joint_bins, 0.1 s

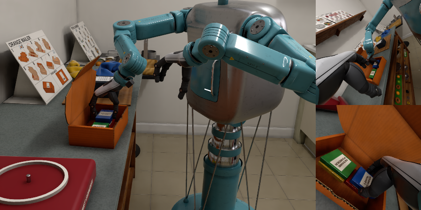R joints 90 9 -101 90 48 -94 117, 533 -40 856, 0 0 -100, 85 -53 0, 49, tips 15 14 124, 21 77 125, 4 78 125. L joints 43 72 -21 115 119 -68 -43, 423 251 1035, 8 -30 -95, -25 92 -31, 80, tips 15 0 124, 21 -95 125, 4 -94 125. Torso joints 272. Base. Camera 883 1099 1317, -42 -84 -33, -90 43 4

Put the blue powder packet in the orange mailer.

127 128 127 127 127 129 128 91 128 128 128 128 128 128 128 128 128 128 128 128 128 128 128 128 211 128 128 128 128 128 128 128 128 128 128 128 128 128
